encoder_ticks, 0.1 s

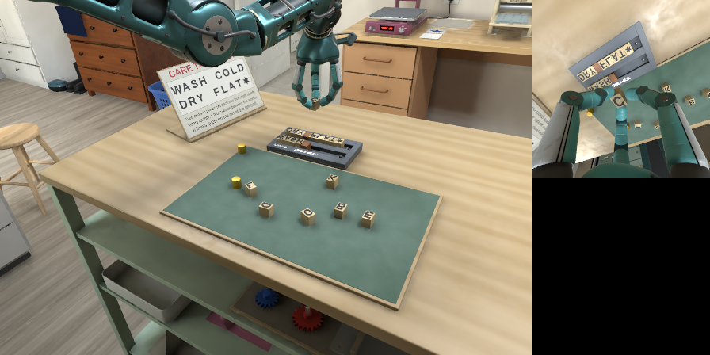R joints 17 51 50 29 -74 132, 667 -128 153, 0 0 -100, -87 -49 0, 22, tips 0 -21 152, 14 8 150, -18 11 152. Torso joints 783. Base. Camera -90 -481 494, 69 46 -55, 52 -85 -6
2244,2627,2617,2381,1211,3547,22,0,-21,152,14,8,150,-18,11,152,783,0,0,2048

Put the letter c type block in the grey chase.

2244,2628,2622,2380,1206,3549,8,0,-17,150,15,8,150,-14,8,151,776,0,0,2048
